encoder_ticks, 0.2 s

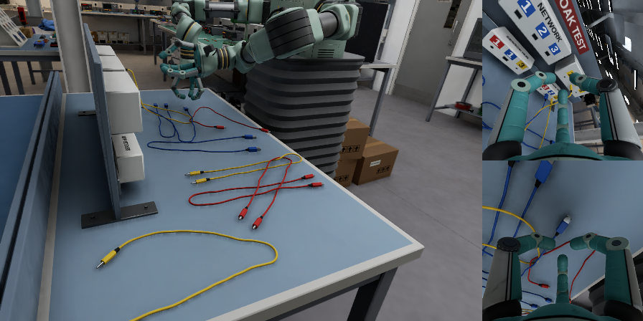R joints 89 27 -103 110 -123 93 56, 442 -87 50, 0 0 -100, -100 0 0, 26, tips 0 -21 132, 18 11 132, -18 11 133. L joints 87 35 -115 132 23 -111 -36, 570 112 216, 99 -13 -11, 10 -1 99, 26, tips 0 21 147, 18 -11 147, -18 -10 147. Torso joints 399. Base. Camera 766 1017 384, -41 -79 -46, -90 42 8
3063,2350,873,3300,644,3101,2689,26,0,-21,132,18,11,132,-18,11,133,3041,2448,743,3553,2306,781,1640,26,0,21,147,18,-11,147,-18,-10,147,399,0,0,2048

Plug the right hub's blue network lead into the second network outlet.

3041,2368,863,3294,627,3085,2695,26,0,-21,132,18,11,132,-18,10,133,3041,2448,743,3552,2307,781,1640,27,0,21,147,18,-10,147,-19,-10,147,399,0,0,2048
